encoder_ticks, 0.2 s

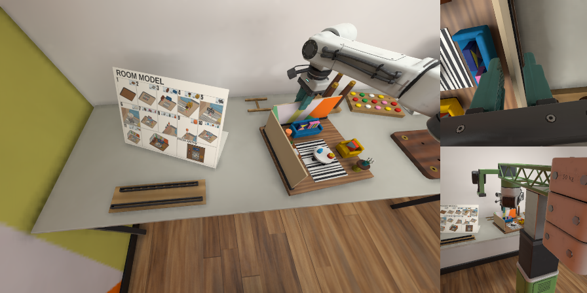R joints 40 83 -94 64 85 -84 107, 971 -159 135, -2 -1 -100, 99 15 -2, 26. Torso joints 412. Base. Head -3 57. Camera 512 191 559, 54 -3 -84, -5 -100 0
2499,2987,978,2781,3018,1087,3262,26,412,0,0,2048,2014,2700

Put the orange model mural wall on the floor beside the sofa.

2500,2992,982,2785,3020,1081,3263,26,412,0,0,2048,2014,2700
